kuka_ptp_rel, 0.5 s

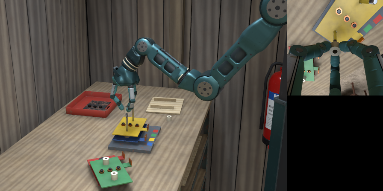R joints 55 30 92 15 -85 161, 394 -401 1009, 0 0 -100, -85 53 0, 17, tips 0 -17 152, 14 8 151, -15 8 152. Torso joints 771. Base. Camera 1003 844 1555, -45 -82 -34, -88 48 0

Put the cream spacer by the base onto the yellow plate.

PTP_REL {A1 0.01, A2 -0.61, A3 -1.14, A4 0.06, A5 1.70, A6 -0.45}
GRIP(2.1)
